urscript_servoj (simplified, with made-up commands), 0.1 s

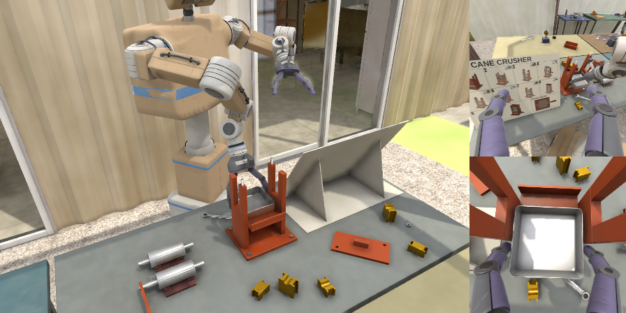R joints 91 11 -134 114 -69 -35 -38, 361 -259 123, 37 -26 -89, -59 -81 0, 120, tips 0 -69 146, 0 68 147. L joints 52 43 -40 138 -66 -27 -161, 389 79 379, 50 -71 -50, -78 -62 11, 126, tips 0 75 146, 0 -74 147. Torso joints 637. Base. Camera 762 -1078 788, -42 77 -49, 89 46 -5
right: servoj([1.5826, 0.1904, -2.3471, 1.9821, -1.2113, -0.6051, -0.6670])
right: rq_move(12)
right: set_thumb([0.000, -0.069, 0.146])
right: set_index([0.000, 0.068, 0.147])
left: servoj([0.8997, 0.7471, -0.6996, 2.4052, -1.1439, -0.4682, -2.8088])
left: rq_move(0)
left: set_thumb([0.000, 0.075, 0.146])
left: set_index([0.000, -0.074, 0.147])
set_torso([0.637])
set_base([0.000, 0.000, 0.0000])

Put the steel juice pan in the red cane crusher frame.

right: servoj([1.5752, 0.1607, -2.3410, 2.0046, -1.2443, -0.6063, -0.6053])
set_base([0.000, 0.000, -0.0003])
